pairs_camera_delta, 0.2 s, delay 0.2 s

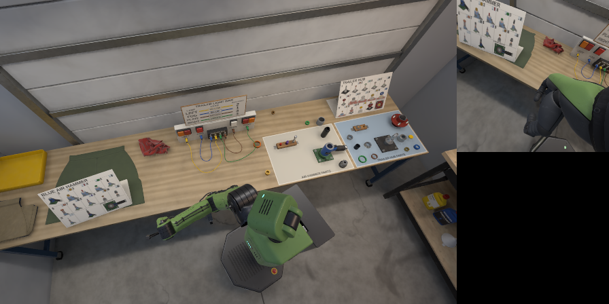R -356 430 1291, -15 73 66, -29 -67 68, 16, tips 17 25 107, 17 69 108, 6 44 74, -10 40 66. Base. Camera 1600, 0 -46 -89

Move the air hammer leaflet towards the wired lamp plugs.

position x=-1 y=-1 z=+0 rotation rx=+0.0 ry=+0.1 rz=-0.1 grip=+1 thumb thumb_x=+0 thumb_y=+0 thumb_z=+0 index index_x=+0 index_y=+0 index_z=+0 middle middle_x=+0 middle_y=+0 middle_z=+0 ring ring_x=+0 ring_y=+0 ring_z=+0 | base forward=+88 left=-5 turn_left=-6.6
